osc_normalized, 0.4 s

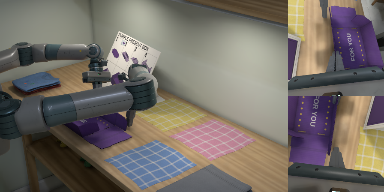R 640 -190 826, 1 28 -96, 99 -12 -2, 0. L 637 8 837, -30 -38 -88, -95 12 27, 2. Base. Camera -564 -1524 1754, 64 65 -41, 71 -71 -3

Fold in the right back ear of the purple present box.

[-0.163, 0.035, -0.001, 0.000, 0.000, 0.000, 1.00, 0.000, 0.000, 0.000, 0.000, 0.000, 0.000, 1.00, 0.000, 0.000, 0.000]
